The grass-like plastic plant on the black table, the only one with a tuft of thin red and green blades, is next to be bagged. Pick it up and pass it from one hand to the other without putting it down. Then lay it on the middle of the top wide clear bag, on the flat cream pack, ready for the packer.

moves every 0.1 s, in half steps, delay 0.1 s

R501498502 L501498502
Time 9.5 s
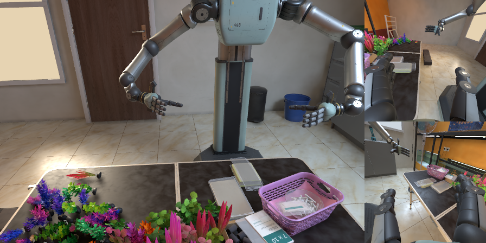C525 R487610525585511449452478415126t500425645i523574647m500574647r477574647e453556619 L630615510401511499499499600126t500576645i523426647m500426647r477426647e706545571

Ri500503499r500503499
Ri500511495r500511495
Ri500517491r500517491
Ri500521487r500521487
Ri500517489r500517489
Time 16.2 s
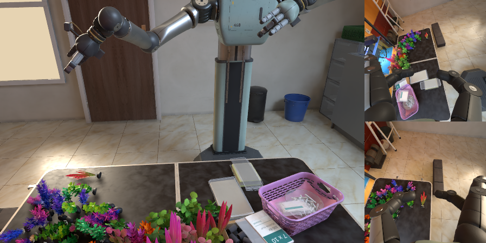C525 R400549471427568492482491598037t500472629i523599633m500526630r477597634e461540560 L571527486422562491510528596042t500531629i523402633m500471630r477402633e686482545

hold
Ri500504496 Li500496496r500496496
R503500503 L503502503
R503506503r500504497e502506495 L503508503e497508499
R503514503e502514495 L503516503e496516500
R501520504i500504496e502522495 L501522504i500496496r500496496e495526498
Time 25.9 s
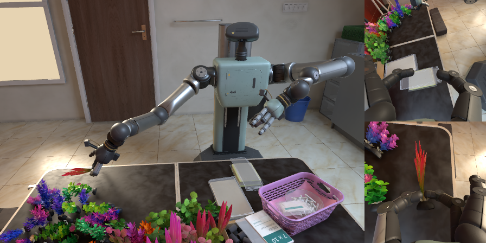C525 R402660470438579497484491598000t500486628i523592637m500504631r477591638e466634556 L571617486422562491510528596042t500531629i523398629m500471630r477398629e686571545

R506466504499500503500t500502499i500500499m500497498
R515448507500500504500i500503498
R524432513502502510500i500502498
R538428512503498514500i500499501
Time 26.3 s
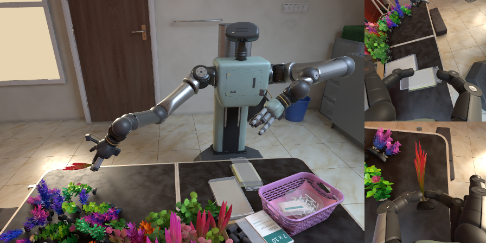C525 R405650472435576498485490598000t500486628i523594636m500504631r477591638e464632557 L571617486422562491510528596042t500531629i523398629m500471630r477398629e686571545

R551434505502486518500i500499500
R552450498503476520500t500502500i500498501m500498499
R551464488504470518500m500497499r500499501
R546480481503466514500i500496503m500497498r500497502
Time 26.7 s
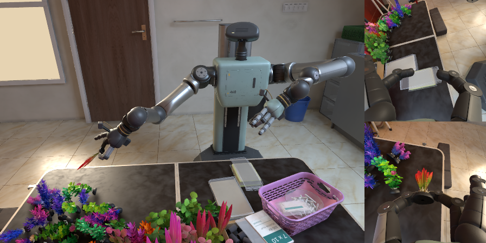C525 R414639471427567490474486596000t500488628i523592637m500503630r477591638e463635560 L571617486422562491510528596042t500531629i523398629m500471630r477398629e686571545

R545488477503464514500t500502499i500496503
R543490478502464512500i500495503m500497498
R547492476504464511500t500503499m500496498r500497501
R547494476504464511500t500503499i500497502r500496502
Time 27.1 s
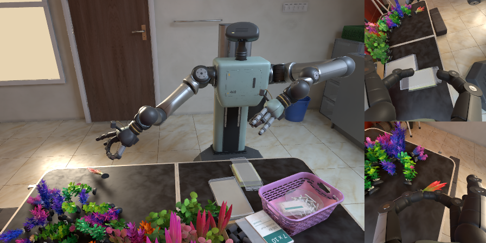C525 R425637465426560469449479583000t500488628i523587641m500502630r477587640e463640565 L571617486422562491510528596042t500531629i523398629m500471630r477398629e685571545

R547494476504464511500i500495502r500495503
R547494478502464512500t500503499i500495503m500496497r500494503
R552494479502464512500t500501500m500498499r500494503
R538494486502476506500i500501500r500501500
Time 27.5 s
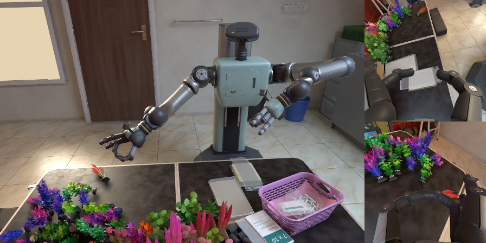C525 R434636460430554453432472568000t500489628i523582643m500502630r477582643e463643567 L571617486422562491510528596042t500531629i523398629m500471630r477398629e685571545

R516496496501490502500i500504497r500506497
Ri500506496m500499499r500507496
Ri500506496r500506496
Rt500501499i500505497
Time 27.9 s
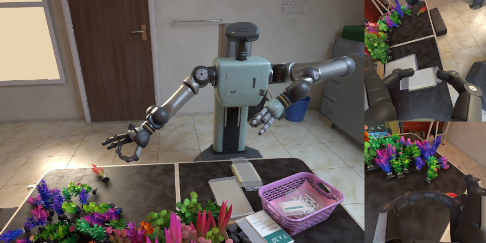C525 R438636459433553448428470562000t500488629i523586641m500503630r477586641e464645568 L571617486422562491510528596042t500531629i523398629m500471630r477398629e685571545

R495498504499506498500t500499499i500504498m500501499r500504497
R485500506497516497500t500492501i500508495m500510501r500508495
R475500507496524495500t500485502i500511492m500521501r500512492
R467502510496530495500t500483501i500511491m500523501r500511491
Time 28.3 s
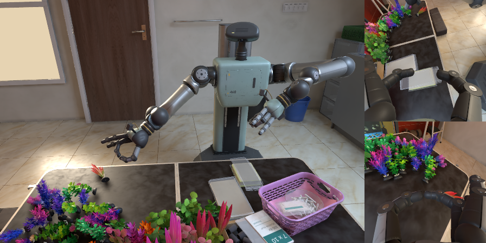C525 R435636459430554453432473568005t500485629i523593637m500508630r477594636e464643567 L571617486422562491510528596042t500531629i523398629m500471630r477398629e685571545

R467502510495532493500r500507494
R467504510495534493500
R470504511495534493500
R471502513495532493500
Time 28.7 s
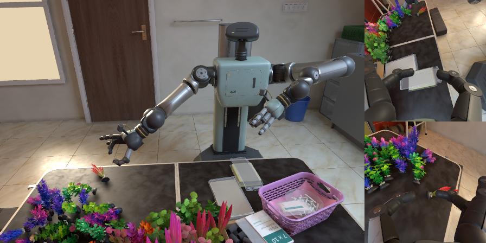C525 R427638462423557472453479585039t500471629i523602629m500528631r477603629e462636562 L571617486422562491510528596042t500531629i523398629m500471630r477398629e685571545

R473504512495532493500
R474504512495534493500
R474504512495534493500
R476506511495534491500
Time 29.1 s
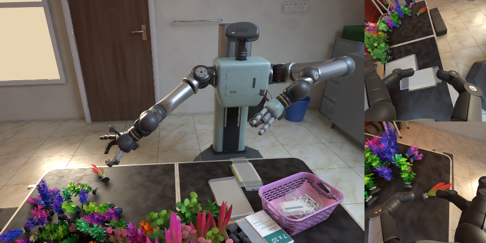C525 R421639464422561487472483595041t500470629i523603629m500528631r477603629e463633558 L571617486422562491510528596042t500531629i523398629m500471630r477398629e685571545

R479506512495534491500
R481506511495534493500
R481506511495532493500
R483506511495532493500
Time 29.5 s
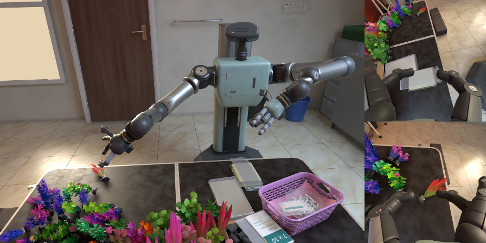C525 R416641466425565505496488599041t500470629i523603629m500528631r477603629e466627552 L571617486422562491510528596042t500531629i523398629m500471630r477398629e685571545

R484506510495534493500
R488506509495532493500e534460453
R490504508496528495500
R490502508496526495500
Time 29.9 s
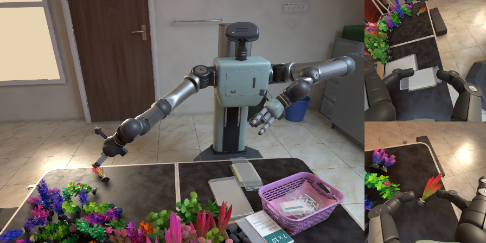C525 R413644468432570521519490598041t500470629i523603629m500528631r477603629e471620544 L571617486422562491510528596042t500531629i523398629m500471630r477398629e686571545

R494500507497518497500
hold
hold
R501498504
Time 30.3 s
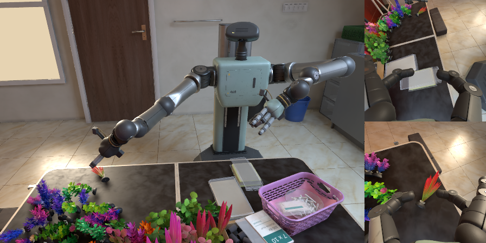C525 R412644469436572527530492595041t500470629i523603629m500528631r477603629e476614539 L571617486422562491510528596042t500531629i523398629m500471630r477398629e686571545

hold
R503510501499500498500e519496487
R503532501497500492500e530498478
R503554501497502491500e528504483
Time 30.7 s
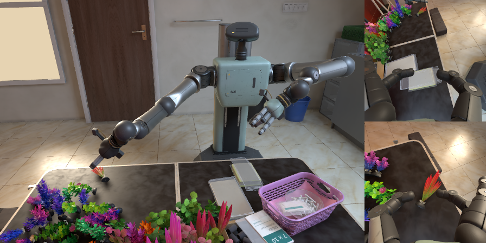C525 R412646468437573526530492595041t500470629i523603629m500528631r477603629e477614538 L571617486422562491510528596042t500531629i523398629m500471630r477398629e686571545

R503568501496502489500e525506487
R503568501497500491500e523506487
R503560501498500494500e519502489
R503550503499500496500e517498489
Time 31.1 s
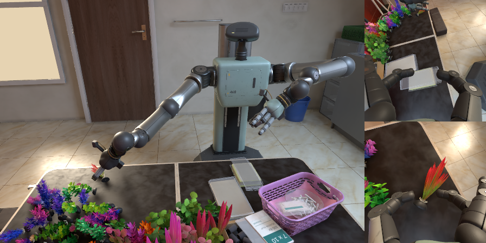C525 R412661468442578525530491595041t500470629i523603629m500528631r477603629e482616535 L571617486422562491510528596042t500531629i523398629m500471630r477398629e686571545

R501534504e512496493
R501520504e509498495
R502508506e505500496
hold
